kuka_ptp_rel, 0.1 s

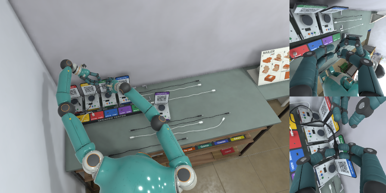R joints 113 -3 -45 36 -117 48 -140, 628 327 280, 45 70 -55, 76 2 65, 6, tips 0 -14 129, 12 8 131, -12 10 131. L joints 113 72 -83 34 -38 97 -83, 614 380 331, 17 -66 -73, 13 -72 68, 18, tips 0 18 146, 12 -17 147, -12 -17 147. Torso joints 438. Base. Camera -236 -95 1388, 59 10 -80, 16 -99 -1

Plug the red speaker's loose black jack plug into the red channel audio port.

R: PTP_REL {A1 0.39, A2 -0.58, A3 0.38, A4 -1.81, A5 0.70, A6 -0.50, A7 -1.43}
R: GRIP(0.0)
L: PTP_REL {A1 -0.03, A2 -1.47, A3 -0.08, A4 -2.76, A5 -0.16, A6 0.90, A7 -0.99}
L: GRIP(17.9)
